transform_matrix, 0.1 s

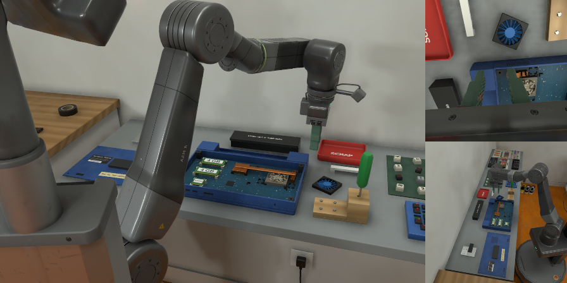R 430 -427 933, 1 4 -100, -94 33 0, 32. Base. Camera -486 -192 1438, 88 3 -47, 0 -100 -5
matrix: -0.332 -0.943 0.013 0.430 -0.943 0.332 0.039 -0.427 -0.041 0.000 -0.999 0.933; gripper: 0.032
base: 0.000 0.000 0.000

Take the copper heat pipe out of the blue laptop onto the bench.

matrix: -0.331 -0.944 0.005 0.424 -0.943 0.331 0.018 -0.377 -0.019 0.001 -1.000 0.936
